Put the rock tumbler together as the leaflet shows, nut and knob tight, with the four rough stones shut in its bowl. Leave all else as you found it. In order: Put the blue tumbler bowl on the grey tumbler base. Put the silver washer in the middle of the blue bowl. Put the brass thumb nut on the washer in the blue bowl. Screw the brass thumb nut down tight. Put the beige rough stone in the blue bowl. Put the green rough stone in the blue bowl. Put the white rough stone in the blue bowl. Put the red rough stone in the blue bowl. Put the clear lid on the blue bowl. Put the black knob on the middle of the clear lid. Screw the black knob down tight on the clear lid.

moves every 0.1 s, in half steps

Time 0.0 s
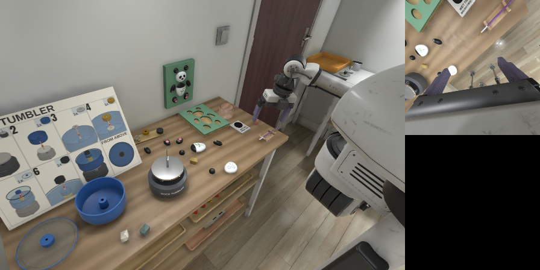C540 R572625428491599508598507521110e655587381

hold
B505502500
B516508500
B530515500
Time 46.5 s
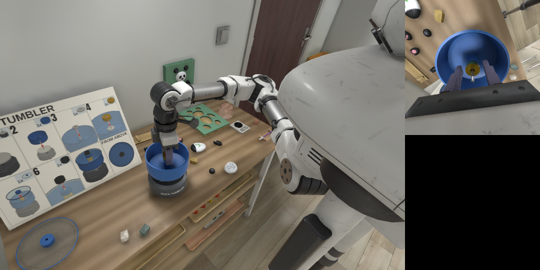C540 R479637380500600500540500408047e556591427

hold
R500500500500500500464
hold
hold
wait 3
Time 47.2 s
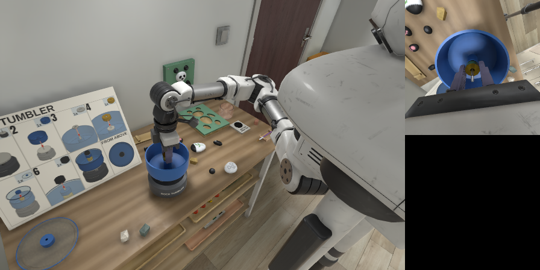C540 R479637380500600500542500409030e556591427

R500500500500550500500
R500500500500600500500
R500500500500628500500
R500502500500630500500
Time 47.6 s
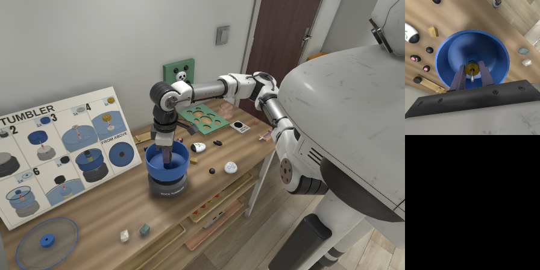C540 R479637380500600500489500401030e556588427

R500502500500630500500
R500502500500630500500
R500502500500628500500
R500502500500628500500
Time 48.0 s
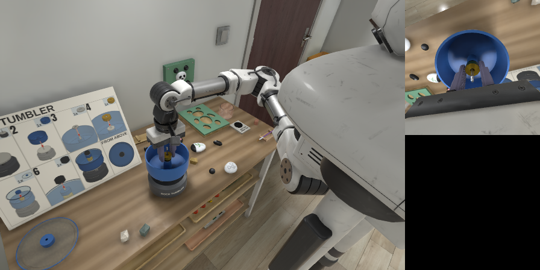C540 R479637380500600500416500446030e557583426

R499502498500630500500
R499502498500630500500
R499502498500630500500
R499502498500630500500
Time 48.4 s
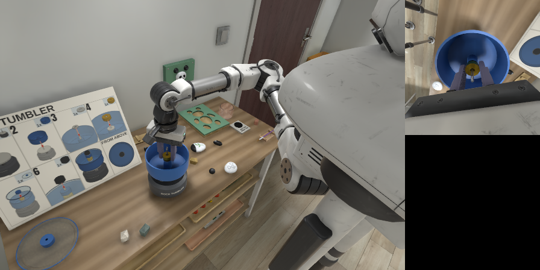C540 R479637380500600500405500532030e558577425

R497502499500630500500e502474495
R497502499500628500500
R497502499500628500500
R497502499500630500500
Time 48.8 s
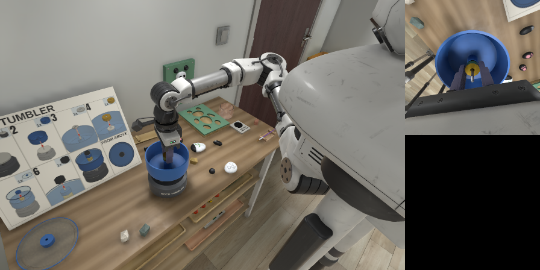C540 R480637380500600500465500594030e559571423

R497502499500630500500e498490496
R497502499500630500500e497500499
R496502502500630500500e499496498
R496502502500630500500e498504501
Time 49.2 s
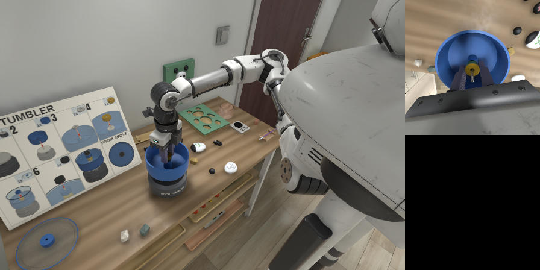C540 R480637380500600500551500586030e559568422

R496502502500630500500e498500501
R496502502500630500500e496506502
R498502501500630500500e498504501
R498502501500628500500
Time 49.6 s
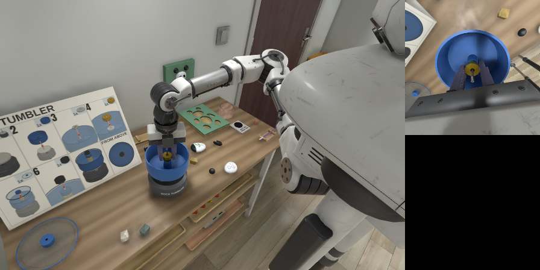C540 R479637380500600500599500514030e559569423

R498502501500628500500
R498502501500622500511e501466488
R499502503500582500500
hold
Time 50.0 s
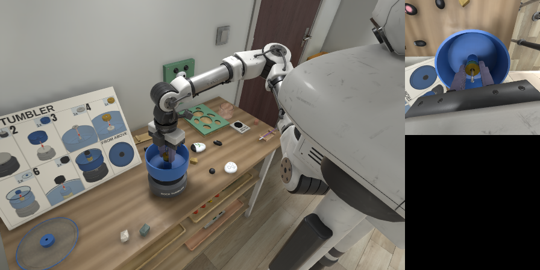C540 R479637380500600500580500440034e559563421

hold
R500498500500492500500
R500498500500454500500
R500500500500410500500
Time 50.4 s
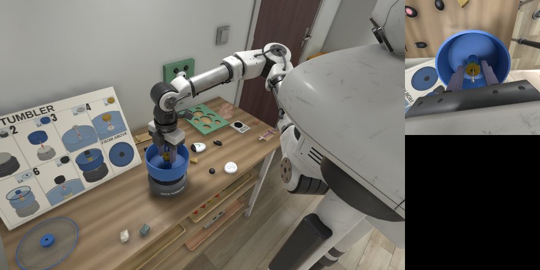C540 R479637380500600500585500447041e559564421

R500500500500386500500
R499500498500380500500
R500500500500380500500
R500500500500380500500e496540511
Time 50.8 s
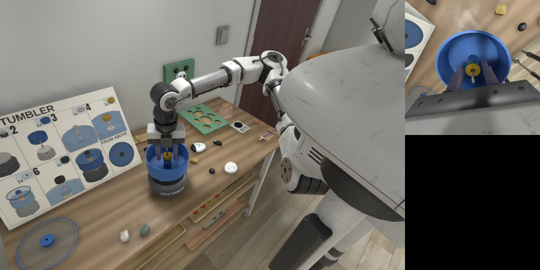C540 R479637380500600500599500515041e559571423

R500500500500380500500
R500502500500380500500
R500500500500380500500
R500500500500380500500
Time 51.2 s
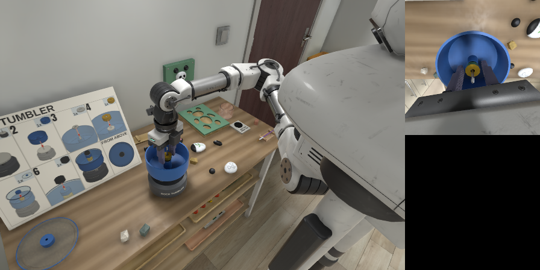C540 R479637380500600500547500588041e558577425

R500500500500378500500
R500500500500378500500
R500500500500380500500
R500500500500380500500e495530504
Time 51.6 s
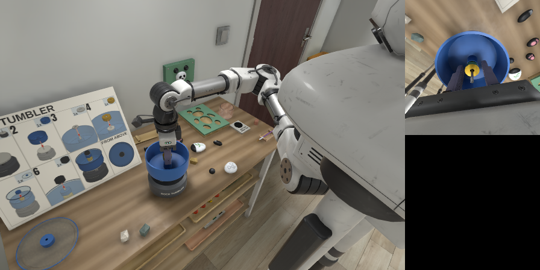C540 R479637380500600500466500594041e557582426

R500500500500380500500
R499500498500380500500
R500500500500380500500
R500500500500380500500
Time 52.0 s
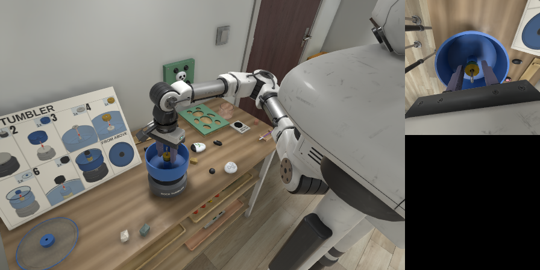C540 R479637380500600500408500539041e556587426

R500500500500380500500
R502500499500380500500
R500500500500380500500e496528502
R500500500500380500500e498516501
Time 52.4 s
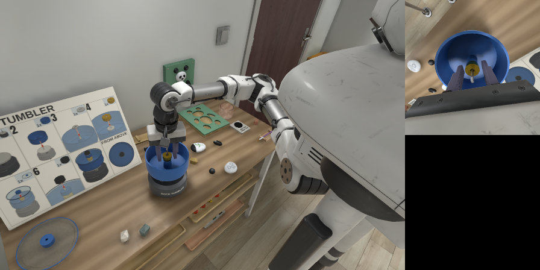C540 R479637380500600500409500458041e556592427

R500500500500380500500e502486499
R500500500500380500500
R500498500500378500500
R500502500500378500500
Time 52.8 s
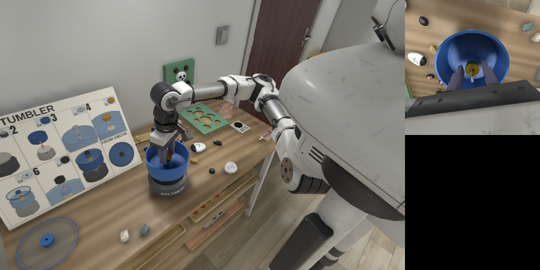C540 R479637380500600500470500405041e556591427

R500500500500380500500
R500500500500388500460
R500500500500426500500
R500500500502468499500
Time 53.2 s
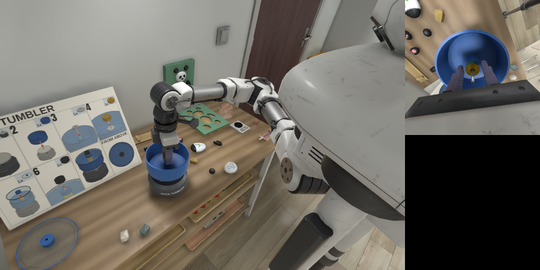C540 R479637380500600500537500407041e556594427

hold
hold
hold
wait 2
R500500500500550500500
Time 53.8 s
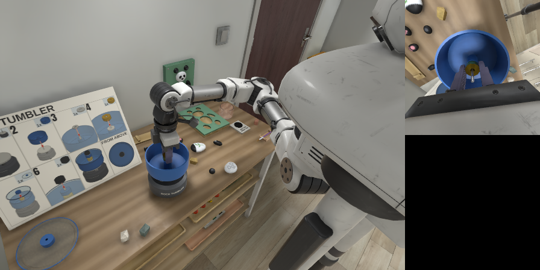C540 R479637380500600500542500409029e555594427

R500500500500600500500
R500500500500628500500
R500500500500628500500
R500500500500630500500
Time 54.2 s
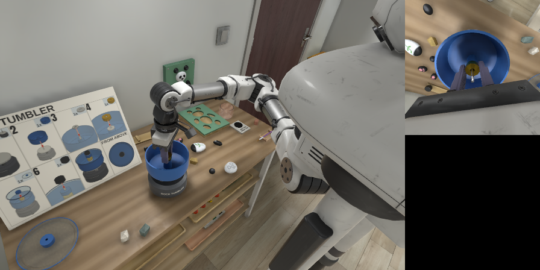C540 R479637380500600500468500405029e556590427

R500502500500630500500
R500502500500630500500
R500502500500628500500e501484497
R500502500500630500500
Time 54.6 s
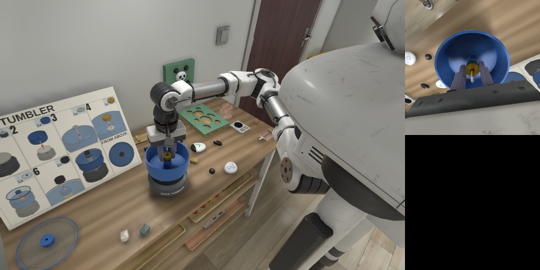C540 R479637380500600500411500455029e557586426

R499502498500630500500
R499502498500630500500
R499502498500628500500
R498502501500630500500
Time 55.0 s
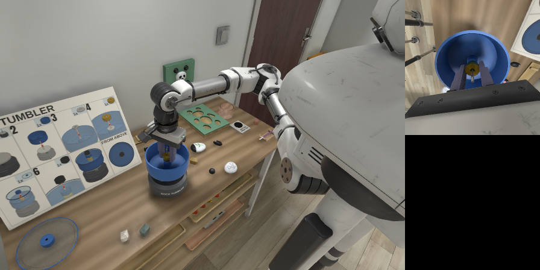C540 R479637380500600500414500551029e558581426

R498500501500630500500
R498500501500630500500
R497500499500630500500
R497500499500630500500
